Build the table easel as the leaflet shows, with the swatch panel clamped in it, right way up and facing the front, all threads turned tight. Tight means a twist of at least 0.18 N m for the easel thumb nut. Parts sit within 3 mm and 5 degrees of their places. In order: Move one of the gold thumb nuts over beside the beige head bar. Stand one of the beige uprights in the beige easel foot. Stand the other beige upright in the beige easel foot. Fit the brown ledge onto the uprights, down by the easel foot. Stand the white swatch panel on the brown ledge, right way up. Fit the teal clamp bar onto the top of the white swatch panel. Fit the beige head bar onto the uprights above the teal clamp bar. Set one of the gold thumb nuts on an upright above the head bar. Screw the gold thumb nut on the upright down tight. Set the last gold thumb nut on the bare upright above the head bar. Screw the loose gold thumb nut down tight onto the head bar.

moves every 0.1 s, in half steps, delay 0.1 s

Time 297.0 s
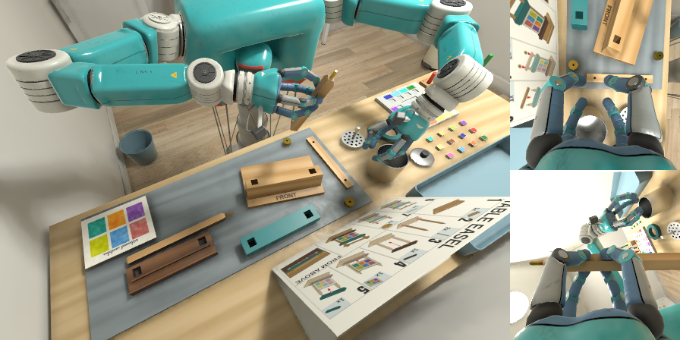C556 R530578349599512498498537593021t500482622i518500623m500517623r482500622e405568349 L575621344451586486416457531039t500526623i526500623m500474623r474500623e626579419

R522516520451480484500i465501475m501464471r532501477
R521518518451480484500i465501475m501464471r532501477
R521524516452482485500i465501475m501464471r532501477
R518530515459484487500i465501475m502464471r532501477
R512530509476490492500i465501475m502464471r532501477
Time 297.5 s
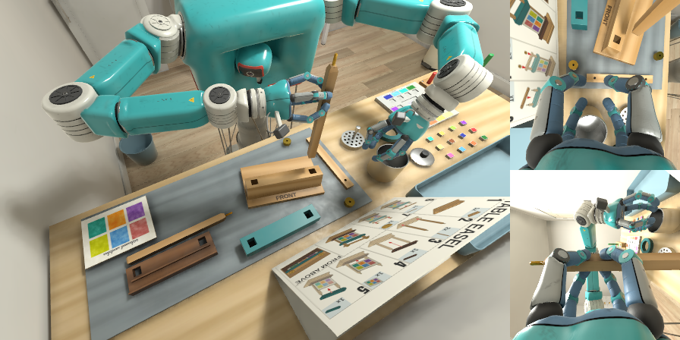C556 R536583354599500513491575565021t500482622i518500623m500517623r482500622e411584345 L575621344451586486416457531039t500526623i526500623m500474623r474500623e626579419

R505524502490496497500i465501475m502464471r532502477
R500512500i465501474m502464471r532502477
R498504501i465502474m502464471r532502477
Ri465502474m502464471r532502477
Ri465502475m502463471r532502477
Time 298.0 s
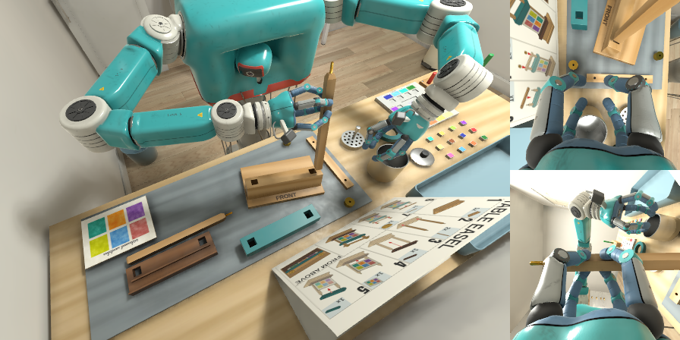C556 R537589354598498518491582556021t500482622i518500623m500517623r482500622e413590344 L575621344451586486416457531039t500526623i526500623m500474623r474500623e626579419

Ri465502475m502463471r532502477
R499498503i465502475m502463471r532502477
R497502503499498503500i465502475m502463471r532502478
R495508504499496504500i465502475m502463471r532502478
R495508504502496506500i465502475m502463471r532502478
R495508504501496504500i465502475m502463471r532502478
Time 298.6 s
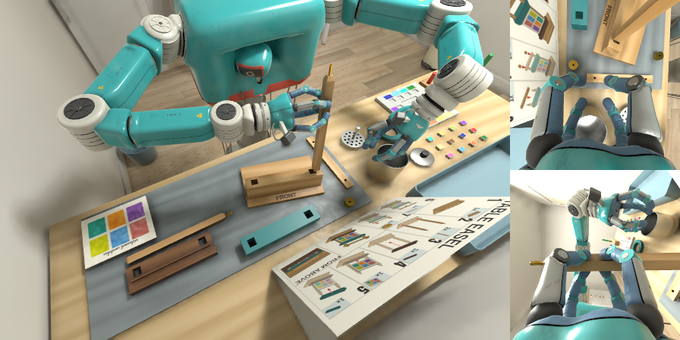C556 R537590355598500520489582556021t500482622i518500623m500517623r482500622e412589345 L575621344451586486416457531039t500526623i526500623m500474623r474500623e626579419

R497504503i465502475m502463471r532502478
R499502503501498502500i465502475m502463471r532502478
Ri465502475m502463471r532502478
Ri465502475m502463471r531502478
Ri465502475m502463471r531502478
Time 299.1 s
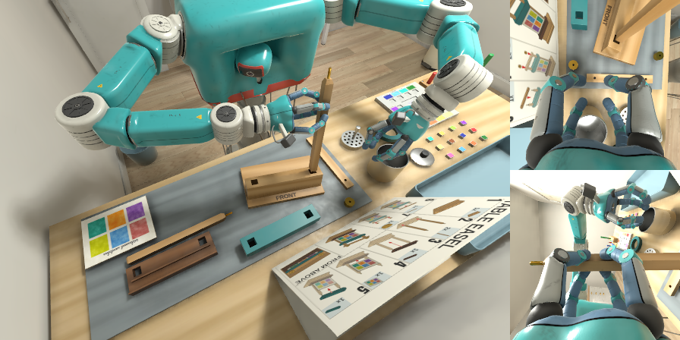C556 R536592355598502522486581557021t500482622i518500623m500517623r482500622e412588345 L575621344451586487416457531039t500526623i526500623m500474623r474500623e626579419

Ri465502475m502463471r531502478
R499498503i465502475m502463471r531502478
R498500501i465502475m502463471r531502478
R498506501i465502475m502463471r531502478
R500510500497502499500i465502475m502463471r531502478
R500512500i465502475m502463471r531502478
R499516498500500500500i465502476m502463471r531502478
R501522496i465502475m502463470r531502478
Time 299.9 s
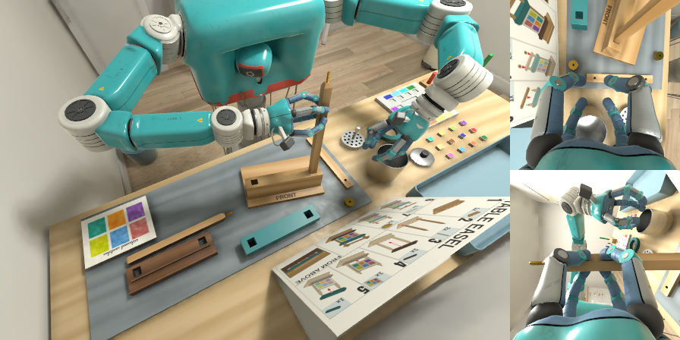C556 R536594355598502521487582556021t500482622i518500623m500517623r482500622e412591345 L575621344451586486416457531039t500526623i526500623m500474623r474500623e626579419

R501528496i465502475m502463470r531502478
R499530498i465502475m502463470r531502478
R499528498i465502475m502463470r531502478
R499522498t501523486i466502476m502463470r531502478
R499514498i466502476m502463470r531502478
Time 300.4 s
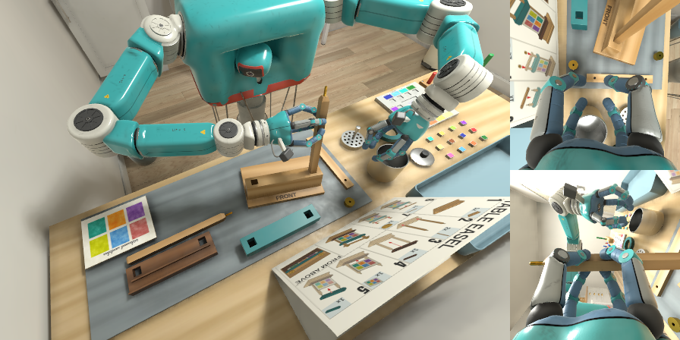C556 R537602353598502521487582556021t500482622i518500623m500517623r482500622e412597345 L575621344451586486416457531039t500526623i526500623m500474623r474500623e626579419

R500506500i466502476m502463470r531502478
Ri466502476m502463470r531502478
Ri466502476m502463470r531502478
Ri466502476m502463470r531502478
Rt500518490i473502483m502470479r525502485
Rt500506497i490501496m501488495r509501496
Rt500499500i501500500m500501500r499500500
Rt500498500i502500500m500502500r498500500
Rt500497500i503500500m500503500r497500500
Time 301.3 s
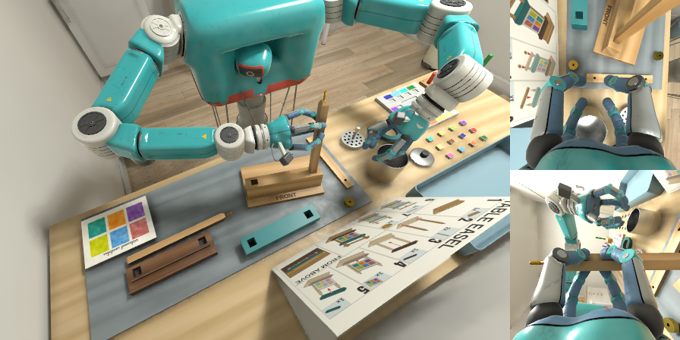C556 R537604353598501521487582556025t500480623i520500623m500519623r480500623e413599346 L575621344451586486416457531039t500526623i526500623m500474623r474500623e626579419

Rt500497500i504500500m500504500r497500500
Rt500487500i513500499m500514499r487500500
Rt500484500i516500499m500519499r484500500
R499496503t500488500i512500500m500514500r487500500
Rm500507500r493500500
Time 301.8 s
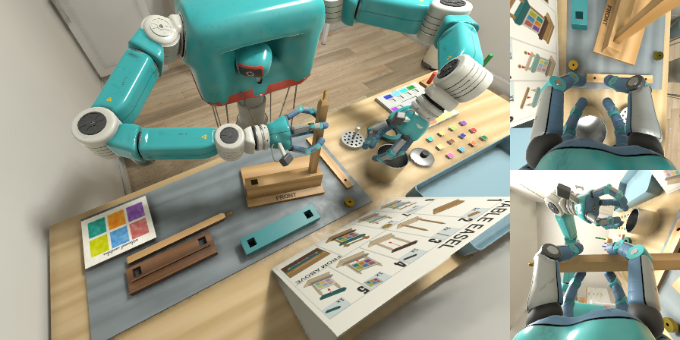C556 R537605353598502521487582556054t500466623i533500623m500533623r468500623e413599346 L575621344451586487416457531039t500526623i526500623m500474623r474500623e626579419

Rm500501500
hold
hold
R487496500t500508500i492500500m500492500r508500500
R473496495t500502500i496500500m500496500r504500500
R452496492t500511497i483500495m500483495r517500495
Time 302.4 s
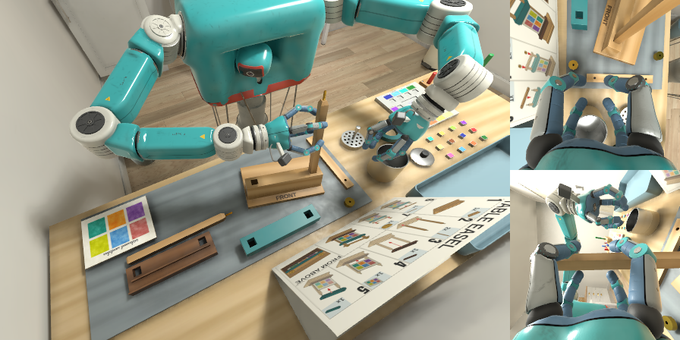C556 R535604352598502521487582556053t500467623i533500623m500534623r466500623e412599346 L575621344451586487416457531039t500526623i526500623m500474623r474500623e626579419

R438496486504502501500t500504500i495500500m500495500r504500500
R440494469514514503500i496500501m500497501r503500501
R451492454525528506500t500501501i501500502m500501502r499500502
R468490448535536509500t500503500i495500499m500494499r505500499
R483488447538540510500t500514495i479500491m500479491r521500491
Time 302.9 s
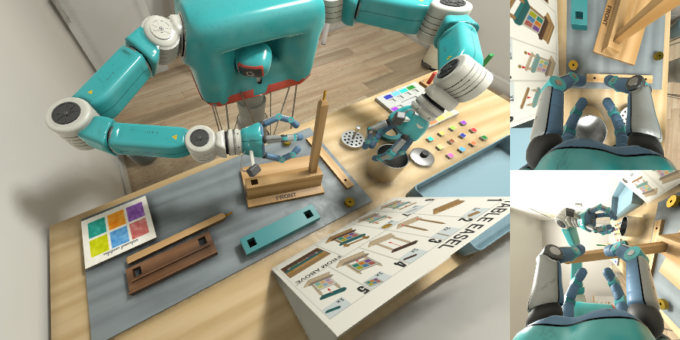C556 R521604343600503507493573568041t500473623i526500623m500527623r473500623e398596351 L575621344451586487416457531039t500526623i526500623m500474623r474500623e626579419

R489488447538542510500t500502500i495500499m500496499r504500499
R488490449539542509500t500508497i489500496m500489496r512500496
R485492452539540509500t500494503i512500505m500511505r489500505e502482499
R484496455538540510500e501482497
R482500462538540510500
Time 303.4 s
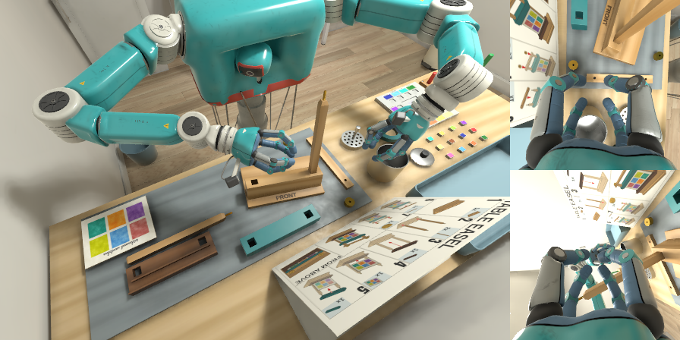C556 R518602328595516473518544588025t500479621i517500621m500518621r482500621e395590352 L575621344451586486416457531039t500526623i526500623m500474623r474500623e626579419

R479504465539542509500i505500501
R476504468538542510500
R473508472538542510500
R471512474538542510500
R472514476539540509500
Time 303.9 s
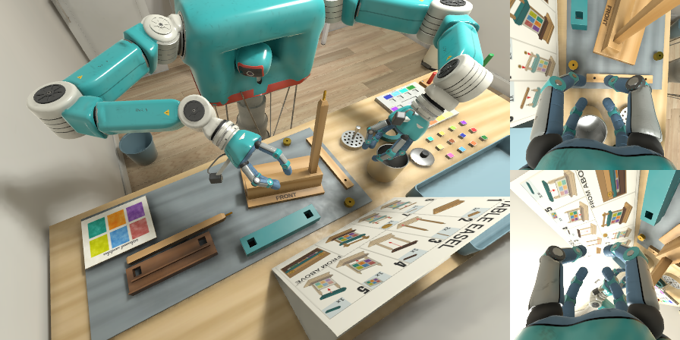C556 R511605318577539449550514586037t500475623i525500623m500525623r475500623e398585350 L575621344451586486416457531039t500526623i526500623m500474623r474500623e626579419

R469518479539540509500
R466520483538542512500
R465522485538542512500
R464526488539540509500
R461530491539540509500
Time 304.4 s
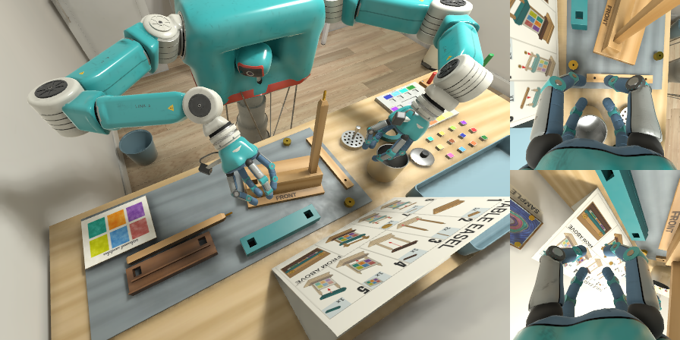C556 R502612313550566444578493562037t500475623i525500623m500525623r475500623e403581348 L575621344451586486416457531039t500526623i526500623m500474623r474500623e626579419

R457530494538542510500
R456534497538542512500
R453538500540540511500e511494496
R452540503539540509500
R449542506538540510500
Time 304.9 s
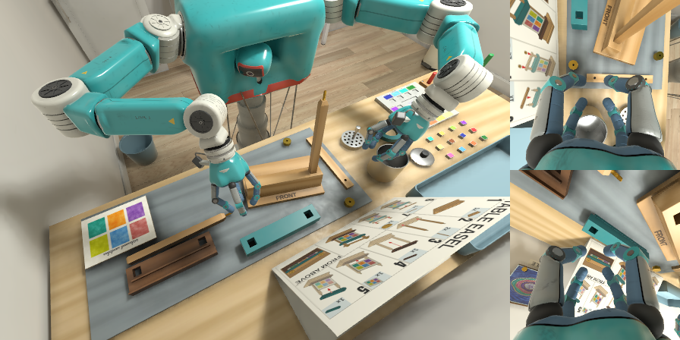C556 R489623311523588459596485523037t500475623i525500623m500525623r475500623e406580347 L575621344451586487416457531039t500526623i526500623m500474623r474500623e626579419

R448546508538540510500
R446548509538542510500
R445550512538542510500
R447548513538538510500
R457536511529528509500
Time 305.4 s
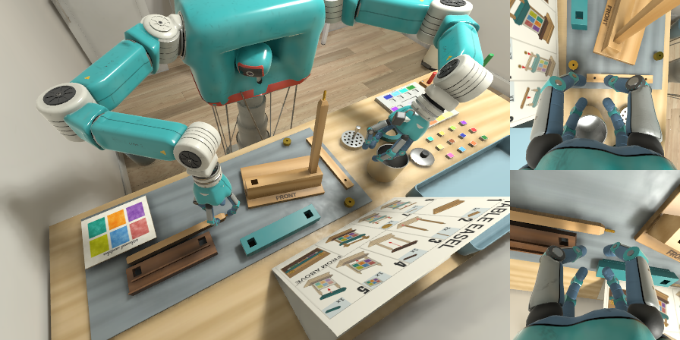C556 R475637314504599488598494481037t500475623i525500623m500525623r475500623e405584347 L575621344451586486416457531039t500526623i526500623m500474623r474500623e626579419

R471524508518520504500
R485510505510510503500
hold
hold
hold
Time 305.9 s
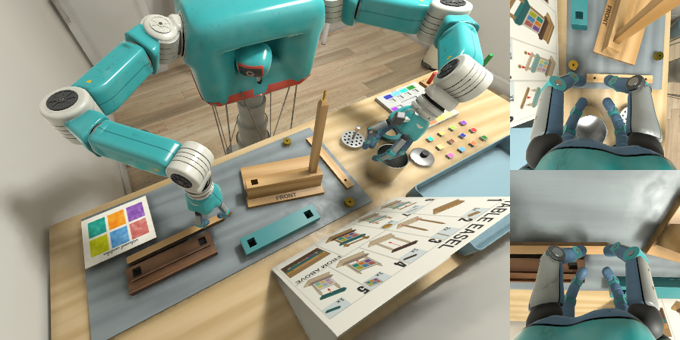C556 R469641315500600501595500468037t500475623i525500623m500525623r475500623e405586347 L575621344451586486416457531039t500526623i526500623m500474623r474500623e626579419

R502506499497500499500
R504518501
R504528501499500498500
R504534501499500496500
R503534501
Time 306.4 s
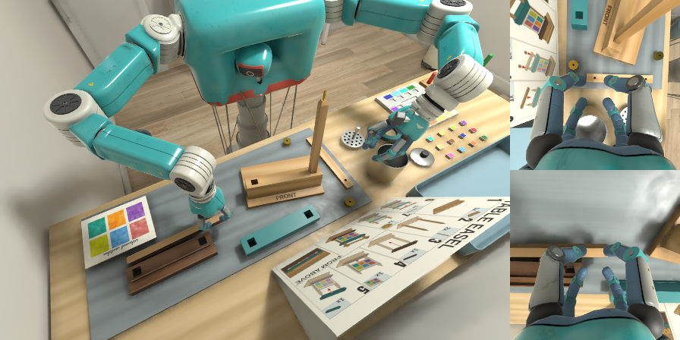C556 R470646315501600500595499468037t500475623i525500623m500525623r475500623e405588347 L575621344451586486416457531039t500526623i526500623m500474623r474500623e626579419

R501526502
R501518502
R500512500
hold
hold
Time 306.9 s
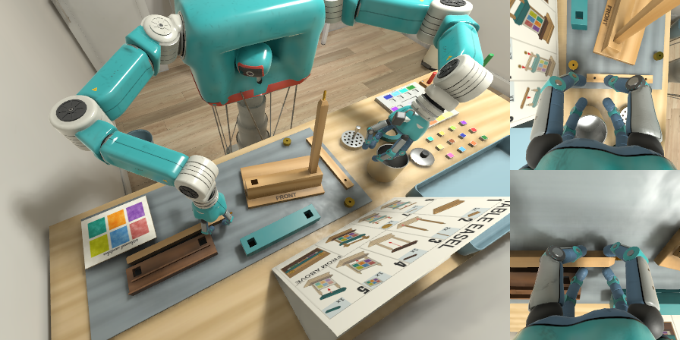C556 R471653315502600499595498468037t500475623i525500623m500525623r475500623e405592347 L575621344451586487416457531039t500526623i526500623m500474623r474500623e626579419

hold
Rt500505500i495500500m500494500r505500500
hold
Rt500505500i495500500r506500500
Rt500505500i495500500m500494500r506500500
Rt500500499i495500500m500499500r506500500
Rt500506497i492500496m500491496r508500496
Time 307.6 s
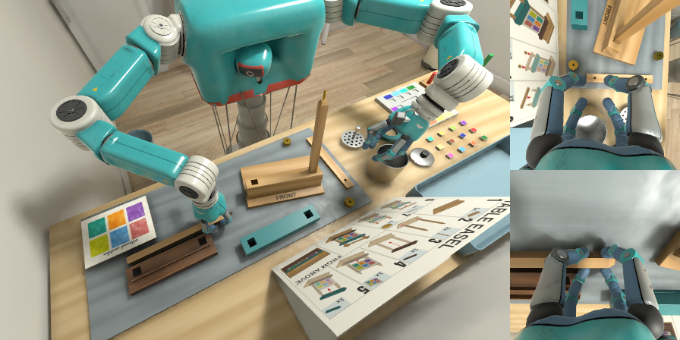C556 R471653315502600499595498468027t500480624i521500624m500520624r480500624e405592347 L575621344451586486416457531039t500526623i526500623m500474623r474500623e626579419

R499498503t500516492i478500488m500477487r522500488
Rt500524486i468500477m500466476r532500477
Rt500525484i466500475m500465474r534500474
Rt500524485m500466475r533500475
hold
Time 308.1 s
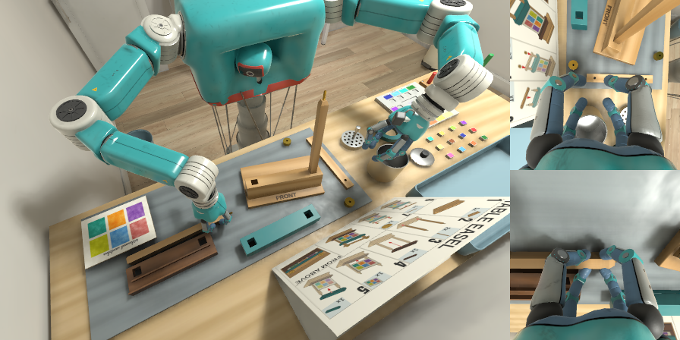C556 R471653315502600499595498468022t500482622i518500622m500518623r482500623e405592347 L575621344451586487416457531039t500526623i526500623m500474623r474500623e626579419

hold
R499496509
R499496515
R501496519
R500496517
R498496511
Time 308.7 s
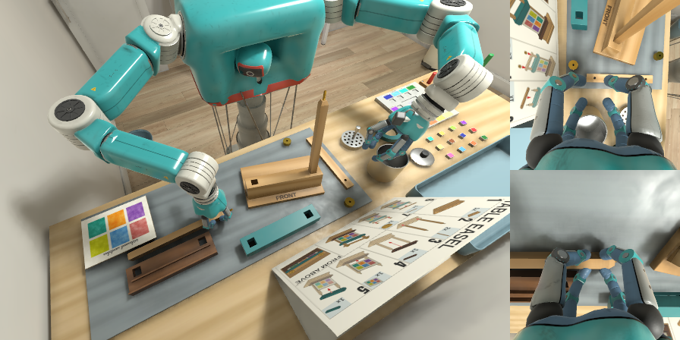C556 R471653318502600499595498468022t500482622i518500622m500518623r482500623e404592348 L575621344451586487416457531039t500526623i526500623m500474623r474500623e626579419

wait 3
Rt500512494i481500490m500481490r519500490
Rt500499500i499500500m500499500r501500500
Rt500499500i501500500m500501500r499500500
R501498502t500498500i503500500m500503500r497500500
Rt500497499i503500499m500503499r497500499
Ri503500500m500503500r497500500
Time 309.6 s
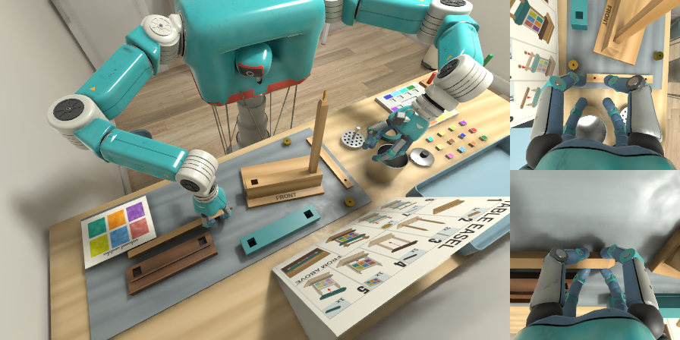C556 R471653319502600499595498468027t500480623i520500623m500520623r480500623e404592348 L575621344451586486416457531039t500526623i526500623m500474623r474500623e626579419

Rt500497500i503500500m500503500r497500500
Rt500499500i502500500m500502500r498500500
Rt500499501i502500500m500503500r497500500
Rt500499501
Rt500498501
hold
Ri501500500
R499492503t500494500i507500500m500506500r494500500
R499482503t500494500
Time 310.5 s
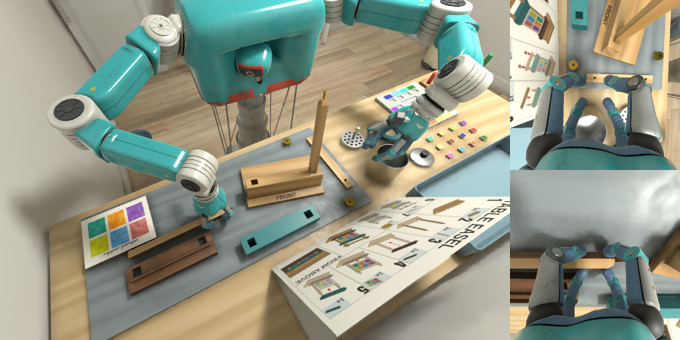C556 R471653319502600499595498468038t500475623i525500623m500526623r475500623e404592348 L575621344451586487416457531039t500526623i526500623m500474623r474500623e626579419

R500468500
R500454500
R486450497e489470504
R464458488
R453474483503500501500
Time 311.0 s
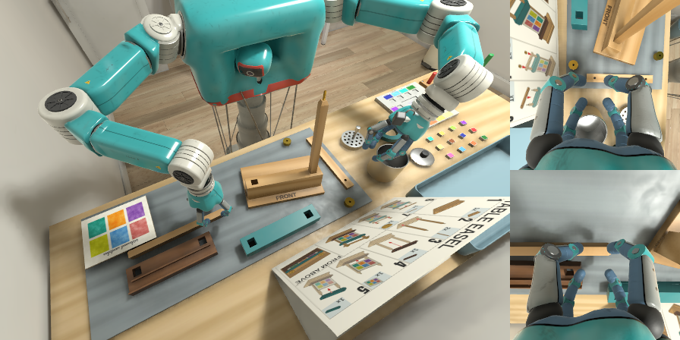C556 R468643318502600499595498468049t500469623i531500623m500531623r469500623e402588348 L575621344451586486416456531039t500526623i526500623m500474623r474500623e626579419

R458492483
R470500488
hold
hold
hold
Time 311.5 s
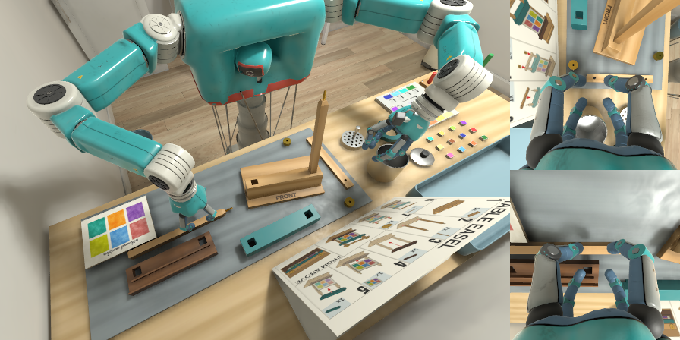C556 R461642315501600500595499468049t500469623i532500623m500531623r469500623e397585351 L575621344451586487416457531039t500526623i526500623m500474623r474500623e626579419

R501506502
R501518502
R503530501497500499500
R503536501
R501534502
R501528502
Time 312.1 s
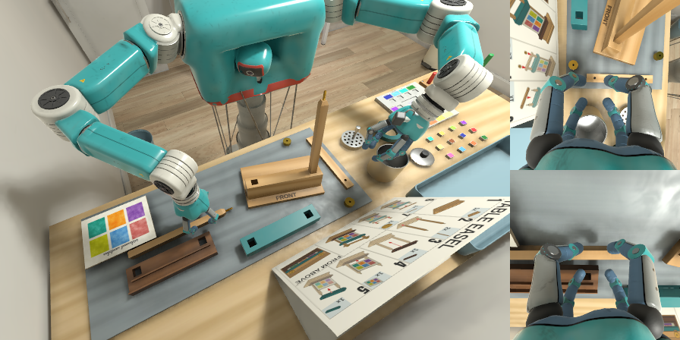C556 R461648315502600499595498468049t500469623i532500623m500531623r469500623e398588351 L575621344451586486416457531039t500526623i526500623m500474623r474500623e626579419

R501520502
R498512501
R498504501
hold
hold
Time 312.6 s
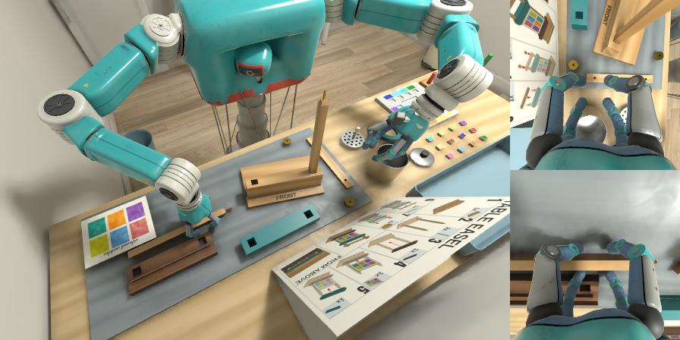C556 R461654314502600499595498468049t500469623i532500623m500531623r469500623e398591351 L575621344451586486416457531039t500526623i526500623m500474623r474500623e626579419

hold
Rt500505500i496500500m500495500r505500500
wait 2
Rt500505500i496500500m500495500r505500500
Rt500505500i496500500m500495500r505500500
Rm500495500
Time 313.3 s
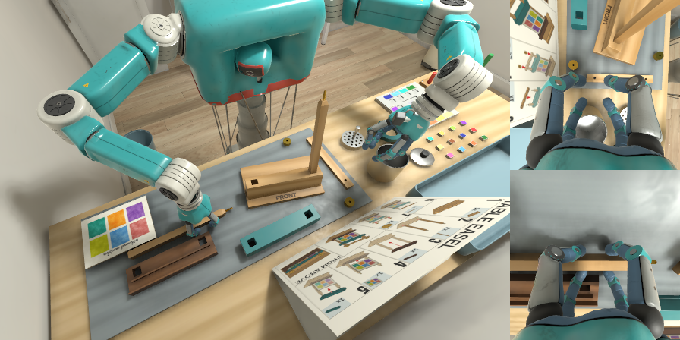C556 R461654315502600499595498468039t500474623i528500623m500526623r474500623e398591351 L575621344451586486416457531039t500526623i526500623m500474623r474500623e626579419

Rt500505500i496500500m500495500r505500500
Rt500505500i496500500m500495500r505500500
Rm500495500r505500500
Rt500499500i496500501m500499500r500500499
Ri496500501m500501500r499500500
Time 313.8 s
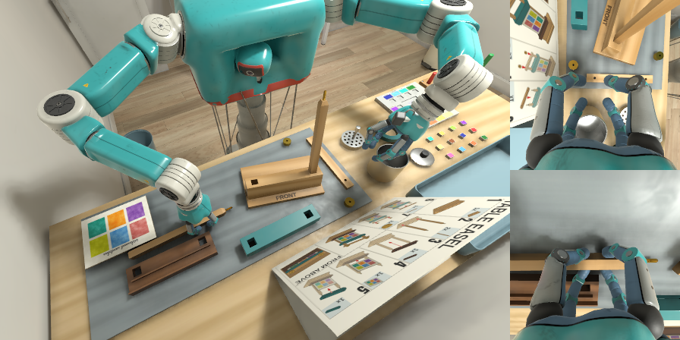C556 R461654315502600499595498468027t500480624i522500623m500521624r479500624e398591351 L575621344451586486416457531039t500526623i526500623m500474623r474500623e626579419

Rt500501499i501500500m500498499r502500499
Rt500512495i486500493m500484493r517500493
Rt500522489i474500484m500471483r530500483
Rt500527483i465500475m500464474r536500474
Rt500525484i467500477m500466475r534500475
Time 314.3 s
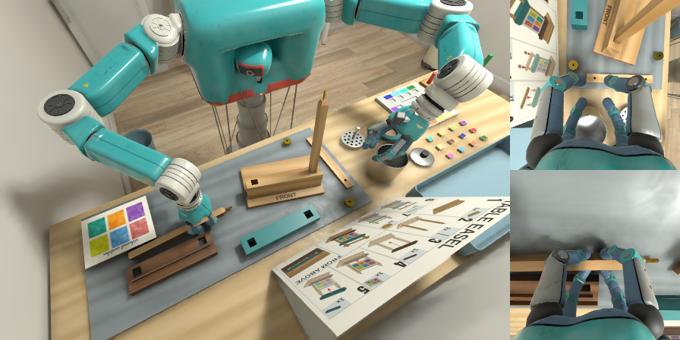C556 R461654314502600499595498468022t500482623i519500622m500517622r482500622e398591351 L575621344451586487416457531039t500526623i526500623m500474623r474500623e626579419

hold
hold
R501484502
R501470502
R501450502
R504434505501500496500
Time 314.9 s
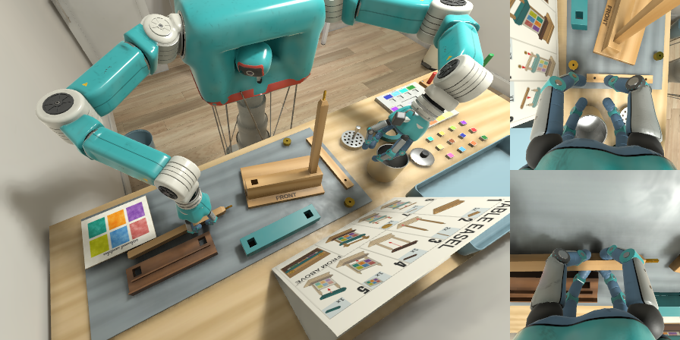C556 R462651315502600499595498468021t500483622i519500622m500517622r482500622e398590351 L575621344451586487416457531039t500526623i526500623m500474623r474500623e626579419

R514424516505502479500
R525420527508502463500e468474518
R529426534511502454500e460478525
R535428536512502451500
R536430536511502449500
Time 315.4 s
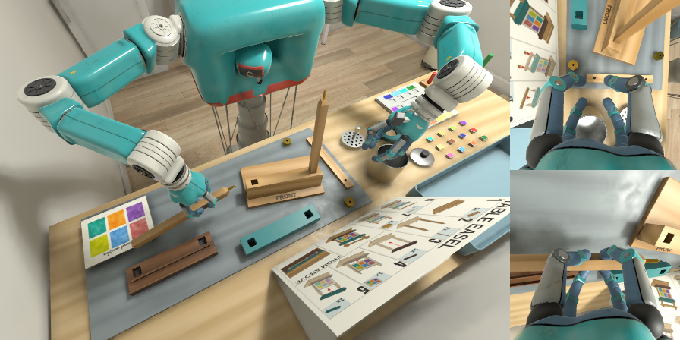C556 R467632320525597505592478467021t500483622i519500622m500517622r482500622e391583354 L575621344451586487416457531039t500526623i526500623m500474623r474500623e626579419

R537434538512502447500
R537434538512502447500
R535434538511502449500
R537434538511502449500
R537434538513502448500
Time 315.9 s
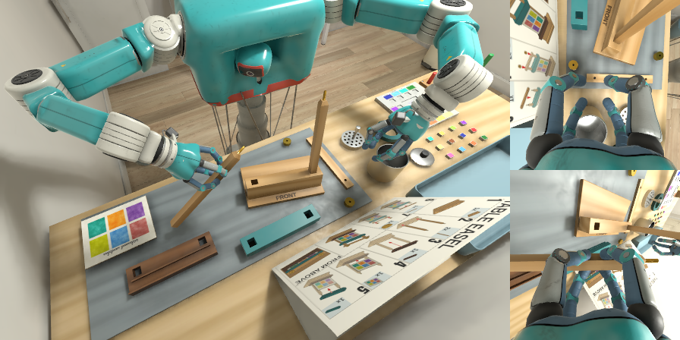C556 R478614330567573514571442460021t500483622i519500622m500517622r482500622e382583362 L575621344451586487416457531039t500526623i526500623m500474623r474500623e626579419

R537436538513502448500e480520520
R537436538511502447500e485528516
R540436539511502447500e496554508
R540440539513500448500e509584501
R538446535512502451500e518602502
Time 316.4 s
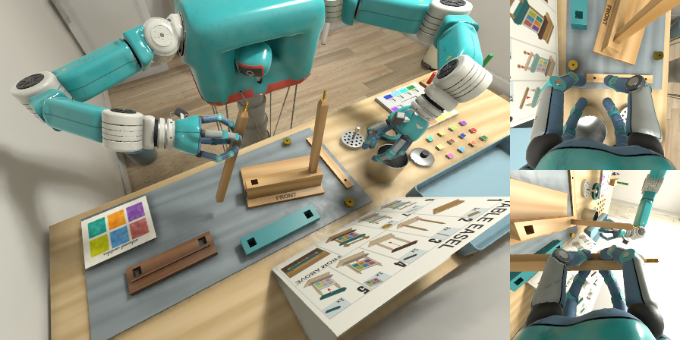C556 R489596340593531519536421451021t500483622i519500622m500517622r482500622e377592366 L575621344451586487416456531039t500526623i526500623m500474623r474500623e626579419

R534462530510502456500e527604503
R521488518507500472500e523578504
R508510505502500489500e515546505
R503512501e506522504
hold
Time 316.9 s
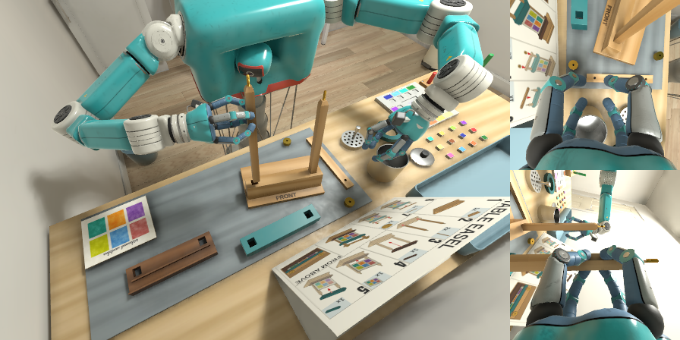C556 R496589346598500519510418444021t500483622i519500622m500517622r482500622e383613367 L575621344451586487416457531039t500526623i526500623m500474623r474500623e626579419

R499498503500500500500i468500478m501466475
Rm501466475r534500474
R499498503m501466475
R497502503m501466475
R496506506503502501500m502466475
R494506506504502501500m502466475
